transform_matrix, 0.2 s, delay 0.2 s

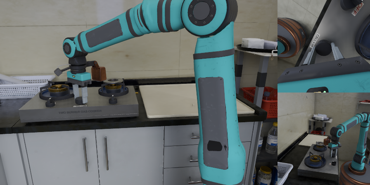R 462 470 91, 0 0 -100, 72 69 0, 48. Camera -461 302 402, 95 -9 -30, -10 -99 -2
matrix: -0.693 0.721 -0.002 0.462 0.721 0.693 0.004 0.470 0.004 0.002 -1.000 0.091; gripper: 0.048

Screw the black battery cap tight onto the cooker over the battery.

matrix: 0.227 0.974 0.002 0.462 0.974 -0.227 0.003 0.469 0.003 0.002 -1.000 0.088; gripper: 0.039
